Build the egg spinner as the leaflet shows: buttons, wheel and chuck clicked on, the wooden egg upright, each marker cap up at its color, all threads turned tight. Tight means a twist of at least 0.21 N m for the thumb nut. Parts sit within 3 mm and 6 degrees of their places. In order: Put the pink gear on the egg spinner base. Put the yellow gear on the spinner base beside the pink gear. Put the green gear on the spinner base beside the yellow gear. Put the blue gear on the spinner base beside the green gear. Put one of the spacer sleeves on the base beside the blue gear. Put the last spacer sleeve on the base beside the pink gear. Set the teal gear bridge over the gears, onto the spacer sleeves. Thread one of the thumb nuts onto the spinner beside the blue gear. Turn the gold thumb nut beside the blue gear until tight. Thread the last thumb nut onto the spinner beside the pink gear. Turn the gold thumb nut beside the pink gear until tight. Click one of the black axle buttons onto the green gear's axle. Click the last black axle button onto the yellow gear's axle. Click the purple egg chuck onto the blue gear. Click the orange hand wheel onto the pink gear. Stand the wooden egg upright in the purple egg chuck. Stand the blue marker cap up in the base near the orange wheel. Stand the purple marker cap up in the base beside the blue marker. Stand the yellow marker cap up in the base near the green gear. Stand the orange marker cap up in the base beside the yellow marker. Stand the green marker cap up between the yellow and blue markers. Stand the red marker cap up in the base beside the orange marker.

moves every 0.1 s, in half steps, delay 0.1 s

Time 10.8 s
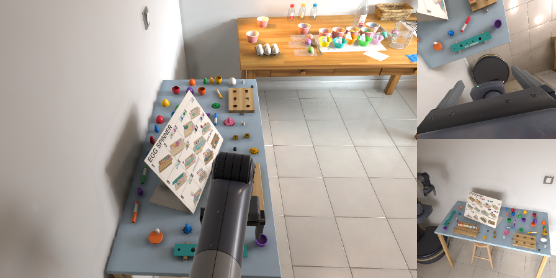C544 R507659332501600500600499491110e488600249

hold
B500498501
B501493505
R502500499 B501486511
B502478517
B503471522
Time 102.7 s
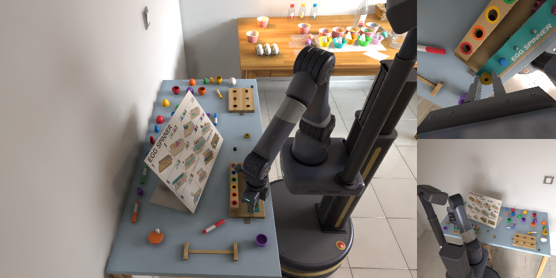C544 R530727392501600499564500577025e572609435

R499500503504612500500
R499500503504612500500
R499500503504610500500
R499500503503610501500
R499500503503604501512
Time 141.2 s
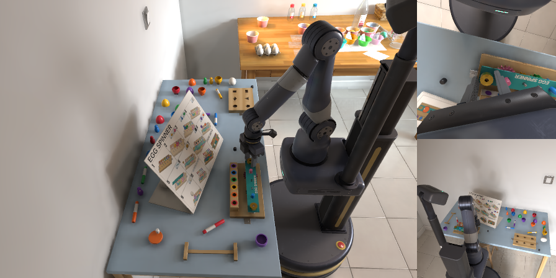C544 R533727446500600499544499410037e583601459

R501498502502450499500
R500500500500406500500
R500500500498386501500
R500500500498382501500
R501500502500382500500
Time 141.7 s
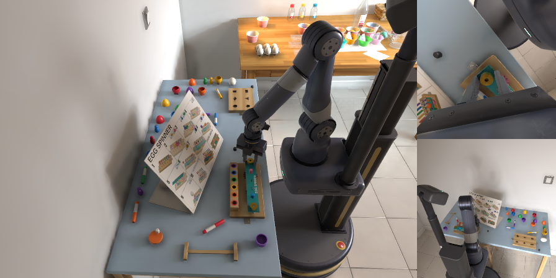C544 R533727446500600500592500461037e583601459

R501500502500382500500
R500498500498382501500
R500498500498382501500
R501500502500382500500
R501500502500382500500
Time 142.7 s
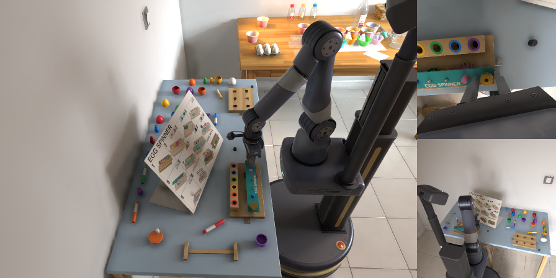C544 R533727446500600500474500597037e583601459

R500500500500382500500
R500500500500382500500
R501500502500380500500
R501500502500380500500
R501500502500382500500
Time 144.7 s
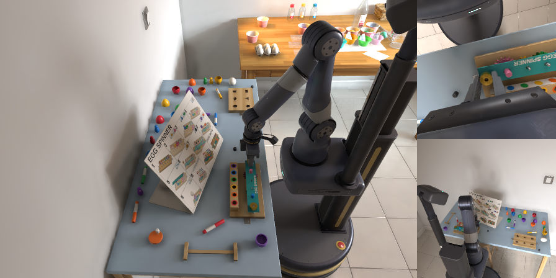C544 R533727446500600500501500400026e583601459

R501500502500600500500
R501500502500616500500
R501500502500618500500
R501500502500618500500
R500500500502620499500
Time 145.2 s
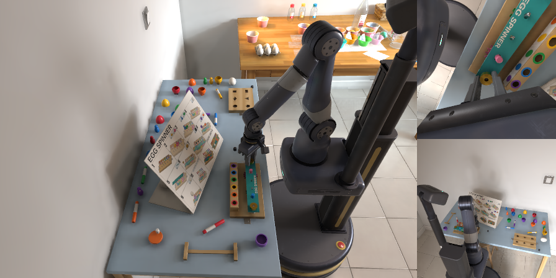C544 R533727446500600500421499439026e583601459

R500500500502618499500
R500500500500618500500
R500500500500618500500
R500500500500618500500
R500500500500618500500
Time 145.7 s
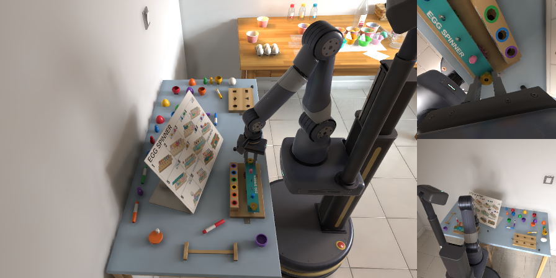C544 R533727447500600500411500545026e583601459

R498500501500618500500
R498500501500620500500
R498500501500620500500
R498500501500618500500
R498500501500618500500
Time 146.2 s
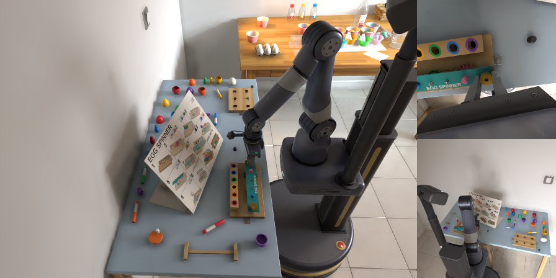C544 R534727446500600500502500600026e583601459

R498500501501618502500
R499500503501618502500
R499500503500618500500
R499500503500618500500
R499500503502618499500
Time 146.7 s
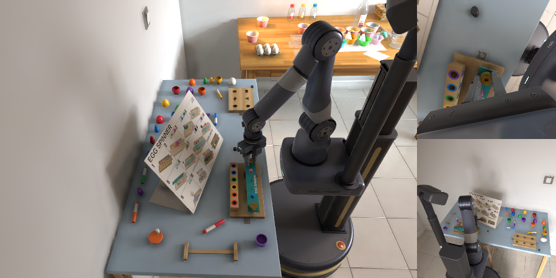C544 R533727446500600500591500541026e583601459

R499500503502618499500
R499500503500618500500
R499500503500620500500
R499500503502618499500
R501500502502608499511
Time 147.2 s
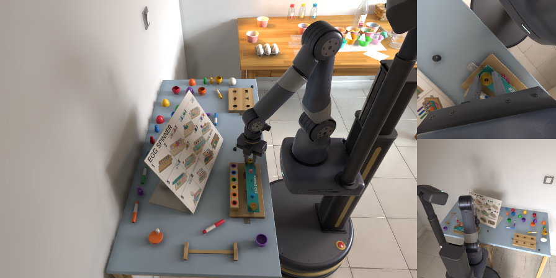C544 R533727446500600499577500436026e583601459

R501500502500568500500
R501500502500526500500
hold
hold
hold
R501500502500450500500
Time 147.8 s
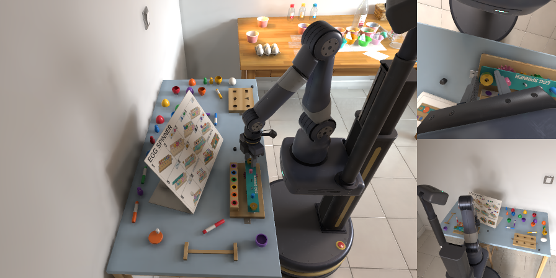C544 R533728446500600500544500410037e583601459

R501500502500400500500
R500498500500382500500
R500498500498380501500
R500500500498382501500
R501500502500382500500
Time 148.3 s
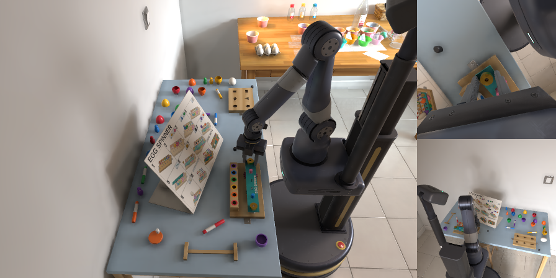C544 R533727446500600500596500471037e583601459

R501500502500382500500
R501500502500382500500
R500500500500382500500
R500498500498382501500
R501498502498382501500
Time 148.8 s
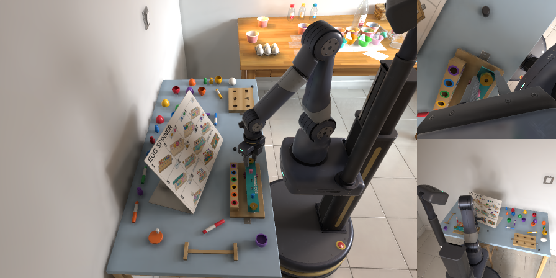C544 R533728446500600500568500574037e583602458

R501500502500382500500
R500500500500382500500
R500500500500382500500
R501500502500382500500
R501500502500382500500
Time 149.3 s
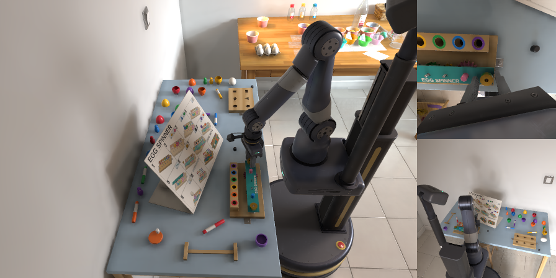C544 R533727446500600500463500593037e583601459

R501498502500382500500
R500498500500382500500
R500500500500382500500
R501500502500382500500
R501500502498380501500
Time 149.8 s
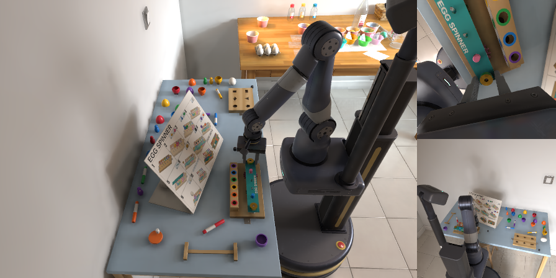C544 R533727446500600500400500507037e583602458

R501500502498382501500
R500498500500384500500
R500498500500380500500
R500500500500380500500
R501500502500390500482
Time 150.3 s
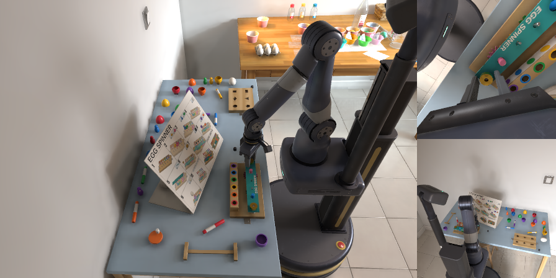C544 R533727446500600500451500413037e583601459

R501500502498432501500
R501500502498476501500
hold
hold
R501500502500502500491
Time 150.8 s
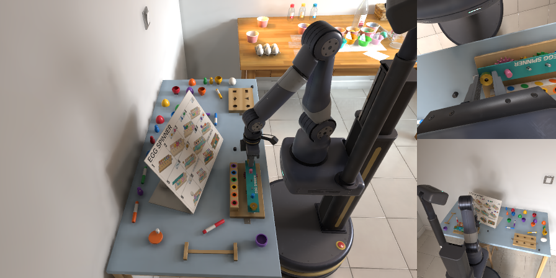C544 R533727446500600500502500400027e583601459

hold
R501500502500500500500
hold
R501500502500508500500
R501500502500550500500
R501500502500594500500
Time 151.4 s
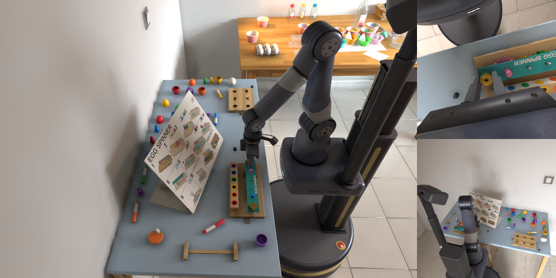C544 R533727446500600500494500400027e583601459

R501500502500614500500
R501500502500618500500
R501500502502618499500
R501500502502618499500
R501500502500620500500
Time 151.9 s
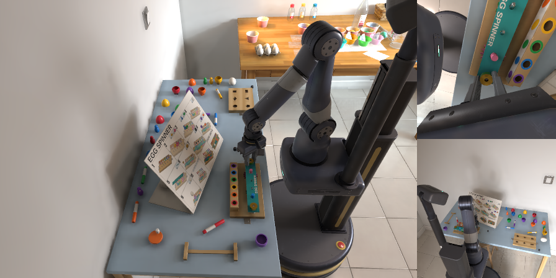C544 R533728446500600500409500458027e583601459

R500500500500620500500
R500500500501616497500
R500500500499618498500
R500500500500618500500
R500500500500618500500
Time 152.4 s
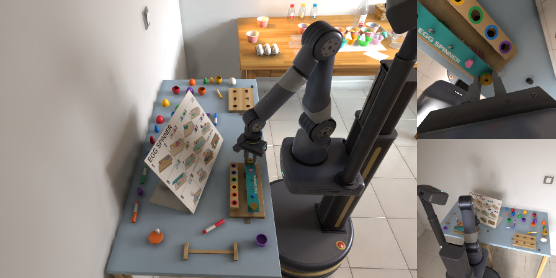C544 R533728446500600500423500564027e583601459

R498500501500620500500
R498500501500618500500
R498500501500618500500
R499500503500618500500
R499500503500620500500
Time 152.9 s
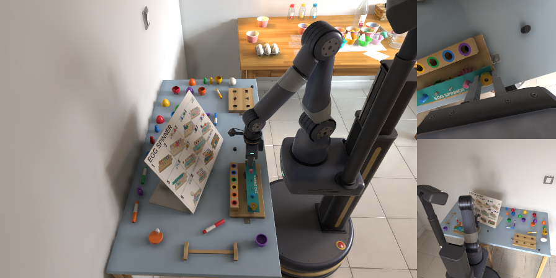C544 R533728446500600500524500597027e583602458

R499500503500618500500
R499500503500618500500
R499500503500618500500
R499500503502618499500
R499500503502618499500
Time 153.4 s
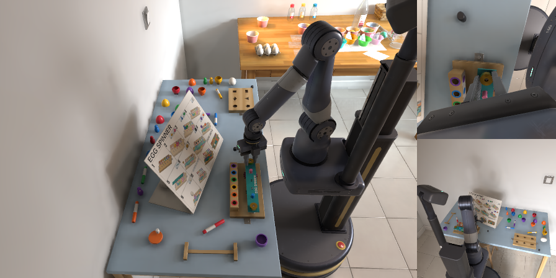C544 R533728446500600500598501520027e583602459

R499500503500618500500
R501500502500620500500
R501500502500618500500
R501500502500610500510
R501500502500570500500
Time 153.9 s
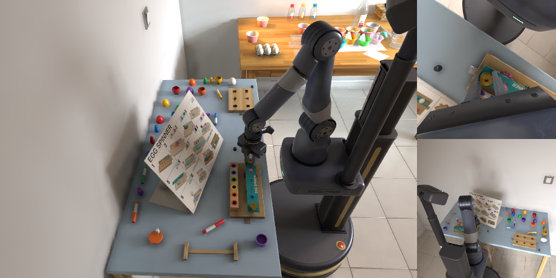C544 R533728446499600500562500421028e583602458

hold
hold
hold
hold
R501498502500450500500
R501498502500400500500
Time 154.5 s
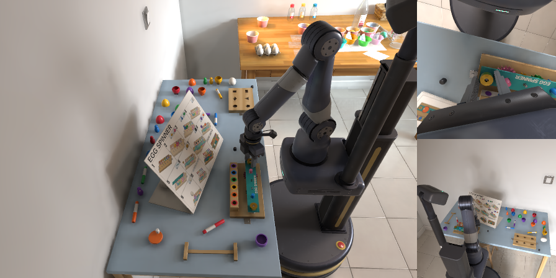C544 R533728446499600500549500413037e583602459

R500500500500384500500
R500500500500384500500
R500500500500382500500
R501500502500382500500
R501500502499382498500
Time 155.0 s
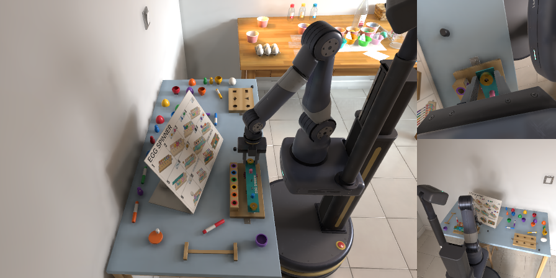C544 R533728446499600500600501504037e583602458

R501498502499382498500
R498498501498382501500
R498500501498382501500
R501500502500382500500
R501500502500382500500
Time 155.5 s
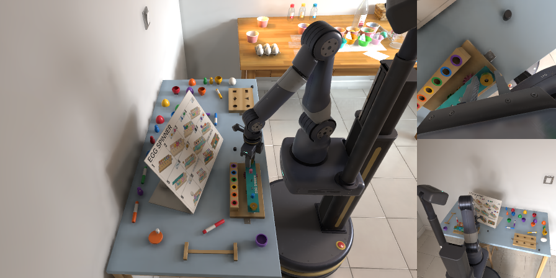C544 R533728446500600500540500592037e583602458

R500500500500380500500
R500500500500380500500
R500498500500382500500
R501498502498382501500
R501500502498382501500
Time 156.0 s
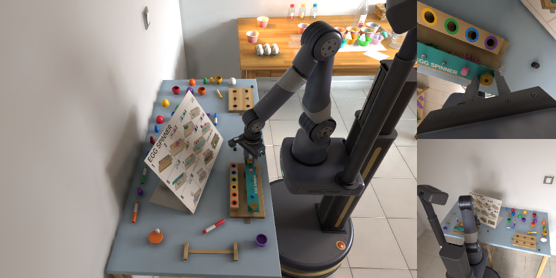C544 R533728446500600500434500575037e582602458

R501500502500382500500
R500500500500380500500
R500500500500382500500
R501500502500382500500
R501498502500382500500
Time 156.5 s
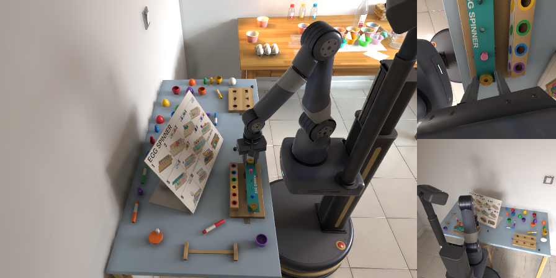C544 R533728446500600500404500474037e582602458

R501498502498382501500
R500500500498382501500
R500500500500380500500
R500500500500390500482
R501500502498432501500
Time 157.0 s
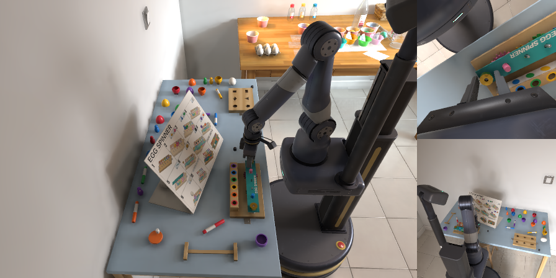C544 R533728446500600500482500402036e582602458

R501500502498476501500
R501498502500496500500
hold
R501498502500500500491
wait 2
R501498502500550500500
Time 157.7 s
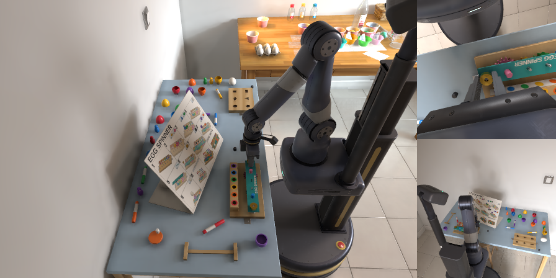C544 R533728446500600500502500400027e582602458

R501500502500600500500
R501500502500618500500
R501500502502618499500
R501500502502620499500
R500500500502618499500
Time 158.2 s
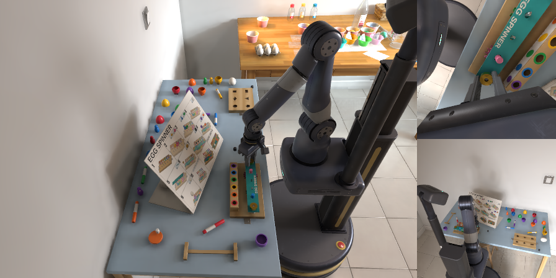C544 R533728446500600500421500439027e582602458

R500500500502618499500
R500500500500618500500
R500500500499618498500
R500500500499618498500
R500500500500618500500
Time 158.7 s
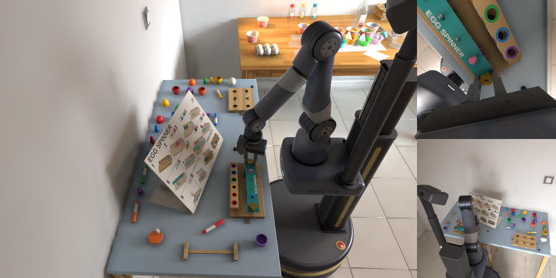C544 R533728446500600500410500544027e583602458

R500500500500620500500
R498500501500618500500
R498500501500618500500
R498500501500618500500
R498500501500618500500
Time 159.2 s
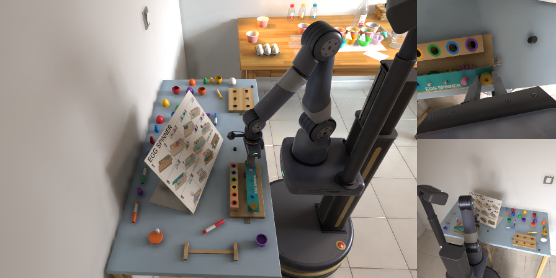C544 R534728446500600500501500600027e583602458

R498500501500620500500
R499500503500618500500
R499500503500618500500
R499500503500618500500
R499500503500618500500
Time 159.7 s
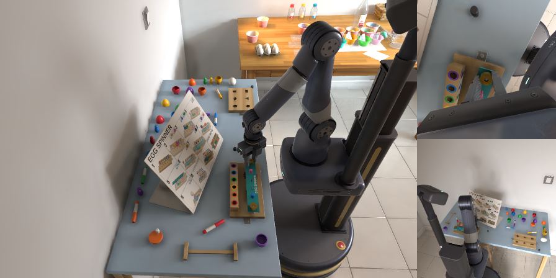C544 R533728446499600500591501542027e583602458

R499500503499618498500
R499500503499618498500
R499500503502618499500
R501500502502618499500
R501500502500610500510
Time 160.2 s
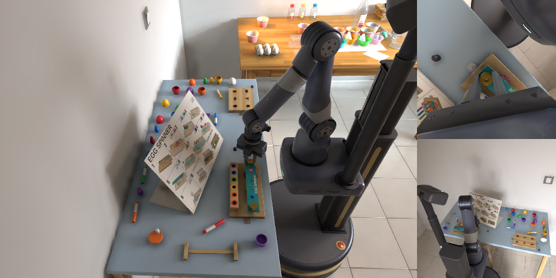C544 R533728446500600500577500436027e582602458

R501500502500568500500
hold
R501498502
hold
R501500502500500500500
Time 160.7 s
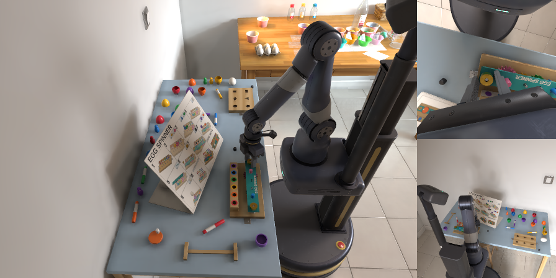C544 R533728446500600500545500410037e582602458

hold
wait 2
R500498500500452500500
R500498500500406500500
R500500500500390500500
R501500502500388500500
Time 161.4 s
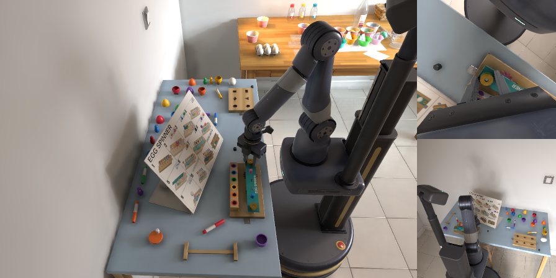C544 R533728446500600500579500439037e582602458

R501500502500390500500
R501500502499388498500
R500500500499388498500
R500498500498390501500
R500498500498388501500
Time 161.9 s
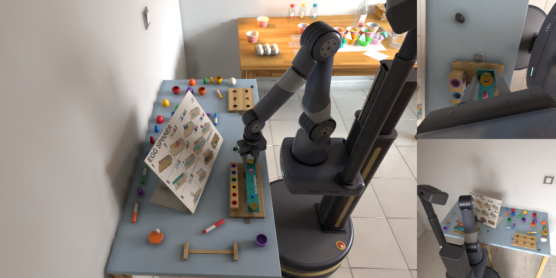C544 R533728446500600500592500539037e582602458

R501500502500388500500
R501500502500388500500
R501500502500390500500
R501500502500388500500
R500500500500388500500
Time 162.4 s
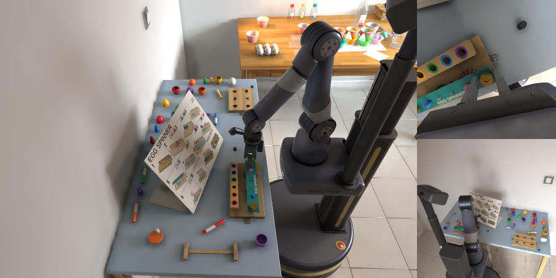C544 R533728446500600500512500599037e582602458

R500498500500388500500
R501498502500388500500
R501500502499388498500
R500500500499388498500
R500500500498388501500
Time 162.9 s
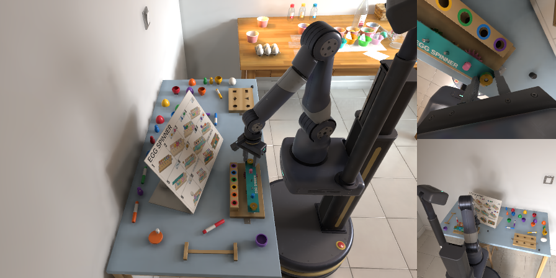C544 R533728446500600500419500559037e582602458

R501500502498388501500
R501500502500388500500
R500498500500390500500
R500498500498390501500
R501500502498396501482
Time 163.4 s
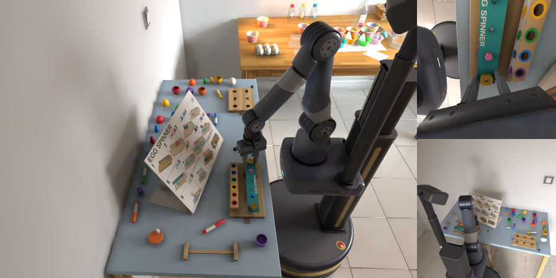C544 R533728446500600500409500458037e582602458

R501500502501436502500
R501500502501476502500
R501498502500496500500
hold
R501498502500500500492
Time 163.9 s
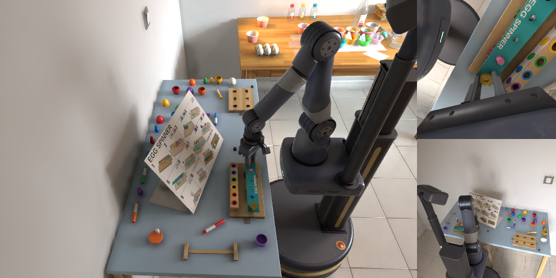C544 R533728446500600500432500426026e582602458

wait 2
R501500502500544500500
R501500502500586500500
R500500500500600500500
R500500500500602500500
R500500500500602500500
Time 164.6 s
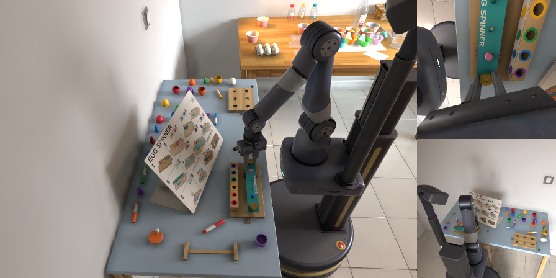C544 R533728446500600500402500478026e582602458

R500500500500602500500
R500500500500602500500
R500500500500600500500
R500500500500600500500
R498500501500602500500
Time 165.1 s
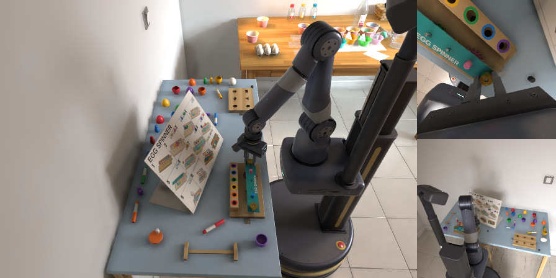C544 R533728446500600500426500568026e582602458

R498500501500602500500
R498500501500602500500
R498500501500602500500
R498500501500600500500
R499500503500602500500
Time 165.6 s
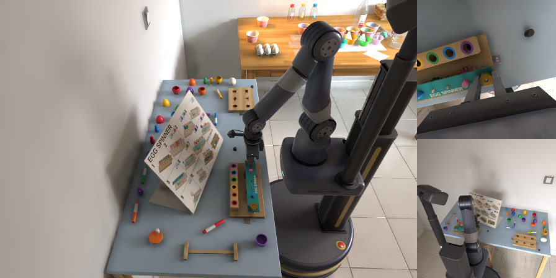C544 R533728446500600500514500599026e582602458

R499500503500602500500
R499500503500602500500
R499500503500600500500
R499500503500602500500
R499500503500594500500
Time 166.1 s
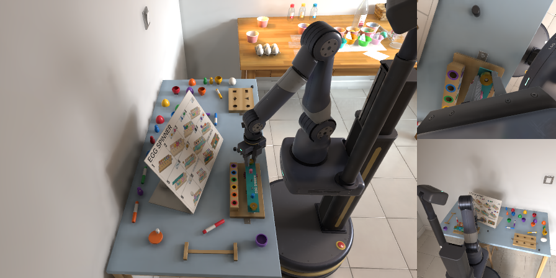C544 R533728446500600500589500545026e582602458

R499500503500558500500
R499500503500522500500
hold
hold
R501500502500500500500
hold
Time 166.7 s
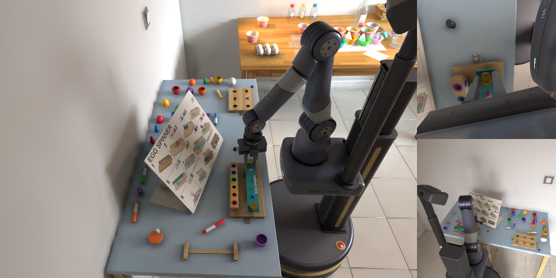C544 R533728446499600500599501511026e582602458

hold
hold
R501500502500500500512
hold
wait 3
R497494504500498500500
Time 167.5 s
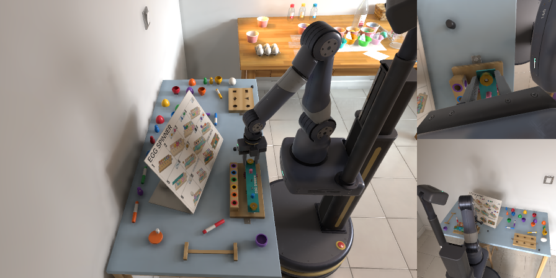C544 R533728446499600500599501511038e582602458

R495488509500496500500
R491480524500488500500
R485476538500478500500
R475478558500466500500
R467482575500456500493
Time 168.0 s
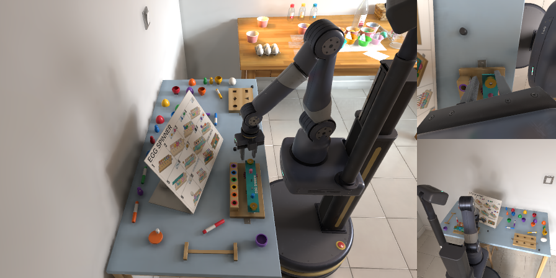C544 R531724453500600500597500524038e585601460

R462490584500452500500
R464500583502450499500
R470508572502458499500
R477510555500468500500
R485510534501480502500
